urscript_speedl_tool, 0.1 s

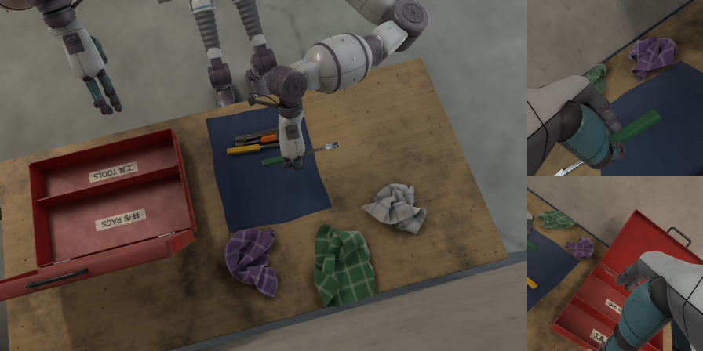R -417 848 507, 0 100 0, 31 0 -95, 119, tips 21 -14 152, 30 130 154, 6 130 155. L 34 1120 404, 0 100 -1, -24 1 97, 14, tips 22 -39 153, 29 -73 154, 6 -73 155. Base. Camera 2020, -3 96 29, 100 4 0

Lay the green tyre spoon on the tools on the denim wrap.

speedl(in_tool([0.000, 0.000, 0.000, 0.00, 0.00, 0.00]), a=5) # right
rq_move(0) # right
set_thumb([0.000, 0.000, 0.000]) # right
set_index([0.000, 0.000, 0.000]) # right
set_middle([0.000, 0.000, 0.000]) # right
speedl(in_tool([0.127, 0.146, 0.004, 0.00, 0.00, 0.00]), a=5) # left
rq_move(255) # left
set_thumb([0.000, 0.000, 0.000]) # left
set_index([0.000, 0.000, 0.000]) # left
set_middle([0.000, 0.000, 0.000]) # left
set_base([0.000, 0.000, 0.00])
